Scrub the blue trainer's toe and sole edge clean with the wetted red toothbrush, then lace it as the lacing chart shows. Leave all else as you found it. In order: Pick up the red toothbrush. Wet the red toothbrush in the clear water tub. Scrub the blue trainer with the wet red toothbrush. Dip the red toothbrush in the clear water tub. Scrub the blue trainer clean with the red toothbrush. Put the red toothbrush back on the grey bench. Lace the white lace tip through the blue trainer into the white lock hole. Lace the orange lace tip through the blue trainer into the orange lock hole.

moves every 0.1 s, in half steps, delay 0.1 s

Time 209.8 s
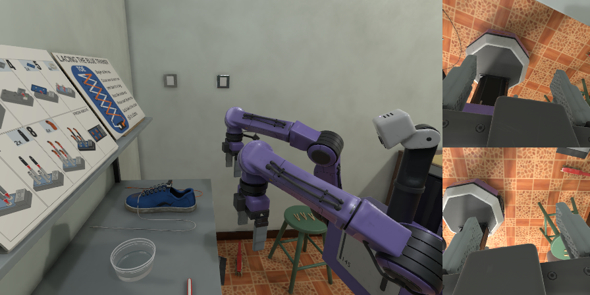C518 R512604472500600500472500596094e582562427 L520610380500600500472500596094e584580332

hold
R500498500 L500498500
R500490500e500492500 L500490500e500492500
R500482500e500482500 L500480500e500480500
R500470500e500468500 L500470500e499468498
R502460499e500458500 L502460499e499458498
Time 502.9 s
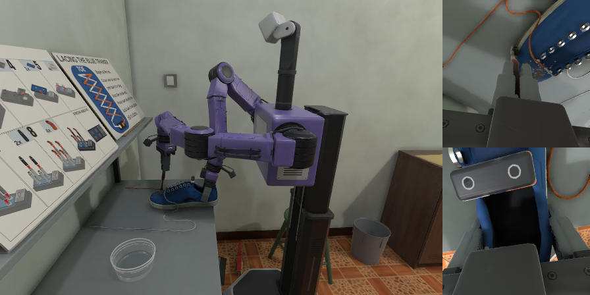C518 R482640482472596498496501600073e498511518 L439613493496600499556501418009e483558421

L529502496495576476500e502516523
hold
L506504495
hold
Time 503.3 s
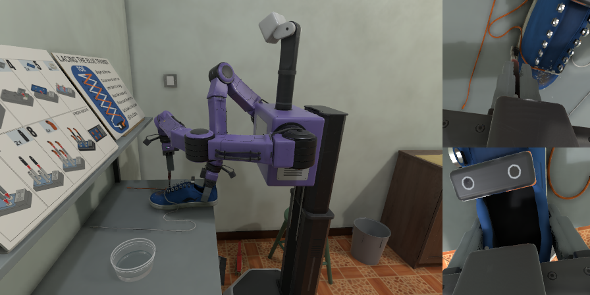C518 R482640482472596498496501600073e498511518 L444613493507600499518497402009e483561422

hold
hold
L495502496493496497500
L485502496493490500500
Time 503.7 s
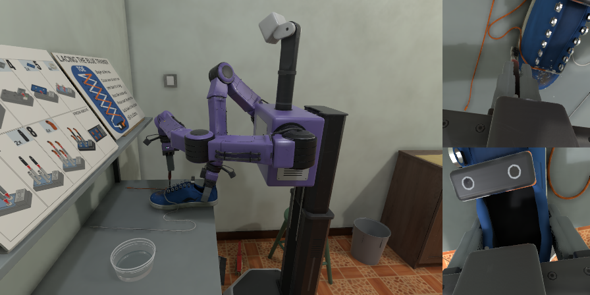C518 R482640482472596498496501600073e498511518 L444613493507600499516498401009e483561422

L471504494491478509500
L459504490490466517500
L452504485490456524500
L454504481490448524500e499488498
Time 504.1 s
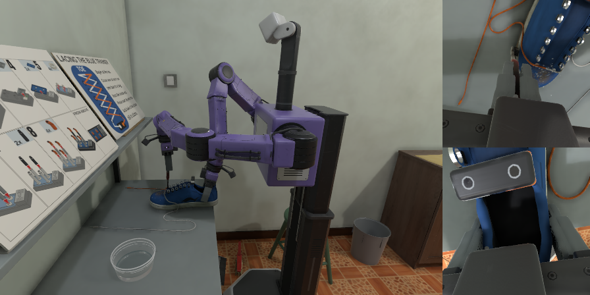C518 R482640482472596498495501600073e498511518 L441613493504600498527497404009e483560423

L457504474495444523500
L463504472500440520500
L465502468506434518500
L468502466509428516500e498486462
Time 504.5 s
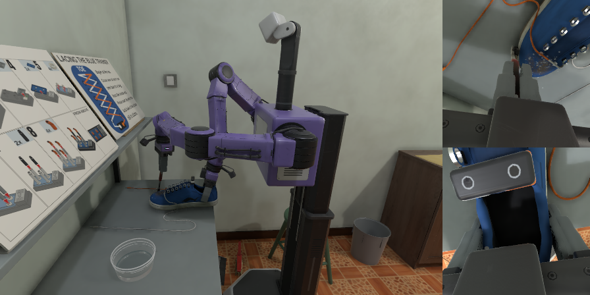C518 R482640482472596498495501600073e498511518 L435614490492600496556501417009e483558421

L472500464514418512500e498486460
L476498463519412509500e499488454
L478500459522406506500e499488451
L485500454522406504500e504486443
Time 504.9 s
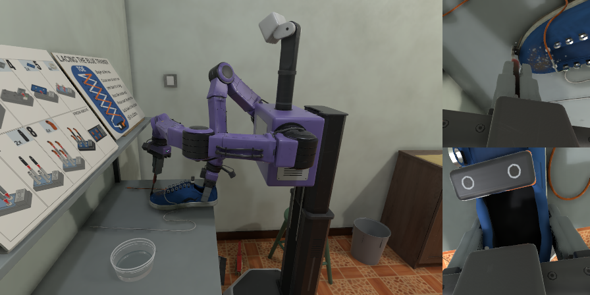C518 R482640482472596498495501600073e498511518 L430614485484599500586514451009e482556413

L493500453527410500500e507486434
L501500450532418497500e510492421
L505502449537422493500e515496415
L507502455534430493500e515500428
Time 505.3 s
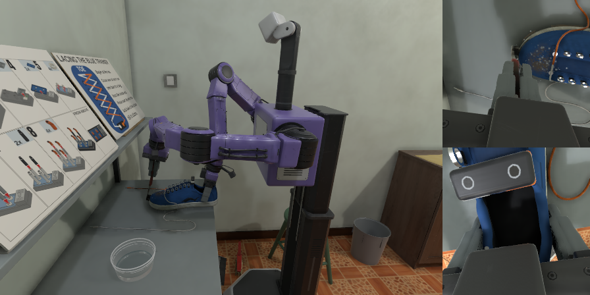C518 R482640482472596498495501600073e498511518 L427613477478597508597522504009e483554401

L504504495506462491500e501490502
L499504540475504493500
L501506566460544492500
L506504570465572493500e488510597
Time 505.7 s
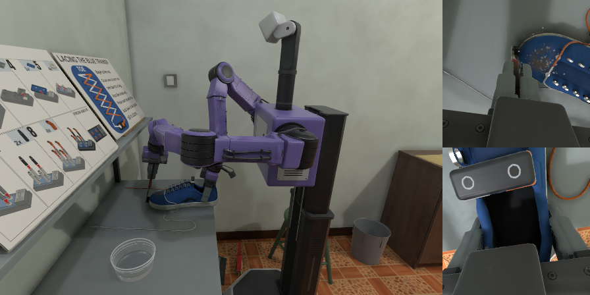C518 R482640481472596498495501600073e498511519 L427613473476597509593520531009e484552398

L513504559473586490500e496524567
L519504548480592485500
L526504543480590482500
L530504542483586480500
